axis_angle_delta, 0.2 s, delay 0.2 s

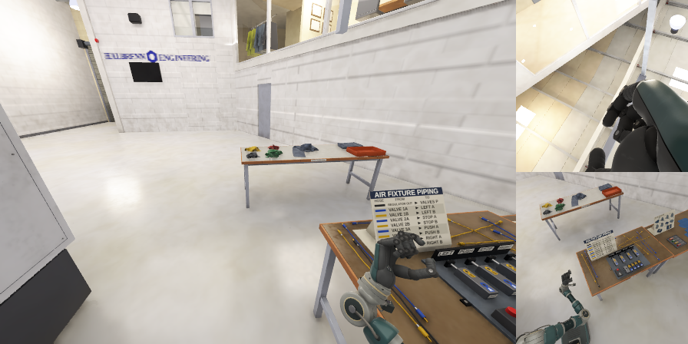R 436 -400 1279, -38 -59 71, 91 -11 39, 15, tips 18 26 107, 17 68 108, 6 43 74, -10 40 66, -21 39 60. Base. Head 0 23. Camera 145 -5 1602, 92 0 -40, 0 -100 0

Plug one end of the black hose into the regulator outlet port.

position: -0.4 -11.8 -5.7; rotation: 0.96 -0.27 0.01 31.1; gripper: 1.5; index: 0.0 0.0 0.0; middle: 0.0 0.0 0.0; ring: 0.0 0.0 0.0; little: 0.0 0.0 0.0
base: 0.0 0.0 0.0
